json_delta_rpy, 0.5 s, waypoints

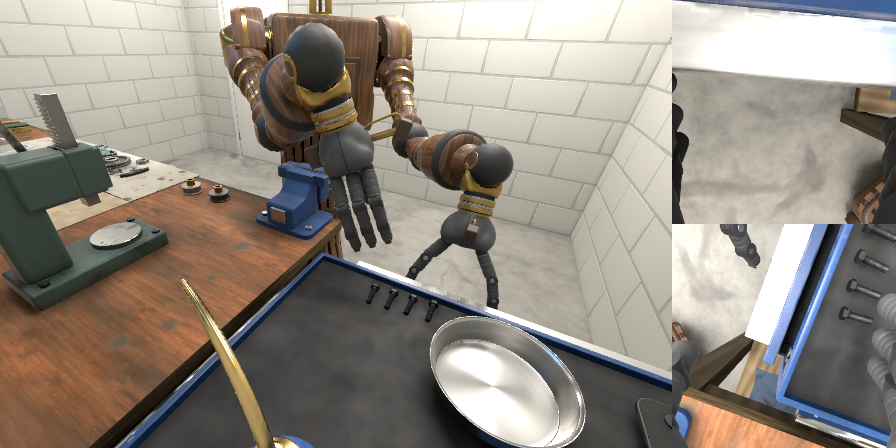R 723 -76 1064, 13 35 -93, 94 -34 0, 116, tips 0 -67 145, 23 66 147, 0 66 147, -23 66 147. L 770 83 911, 30 -29 -91, -70 -71 0, 126, tips 0 76 145, 23 -74 147, 0 -74 147, -23 -74 147. Camera 1118 -248 1299, -82 25 -51, 27 96 3

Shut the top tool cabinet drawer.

{"right": {"position": {"x": 0.3, "y": -0.1, "z": -0.5}, "grip": 0.91, "thumb": {"thumb_x": 0.0, "thumb_y": 0.1, "thumb_z": 0.1}, "index": {"index_x": 0.0, "index_y": -0.6, "index_z": -0.1}, "middle": {"middle_x": 0.0, "middle_y": 0.3, "middle_z": -0.1}, "ring": {"ring_x": 0.0, "ring_y": -0.5, "ring_z": -0.1}}, "left": {"position": {"x": 3.3, "y": -3.0, "z": 0.0}, "rotation": {"roll": -0.1, "pitch": -0.1, "yaw": -0.4}, "thumb": {"thumb_x": 0.0, "thumb_y": -0.1, "thumb_z": 0.0}, "index": {"index_x": 0.0, "index_y": 1.1, "index_z": 0.5}}}
